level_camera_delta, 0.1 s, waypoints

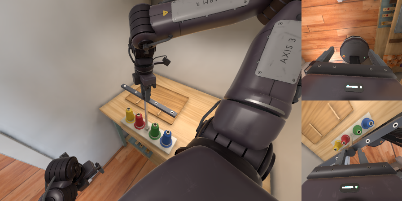R -23 331 363, 0 100 -1, 41 -1 -91, 37. L -275 604 87, 0 100 0, 73 0 68, 110. Base. Head -43 45. Camera 1465, 0 71 70, 100 0 0

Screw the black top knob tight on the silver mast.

R500500501500401501500 L500501501500500500500 B500501500 E501500
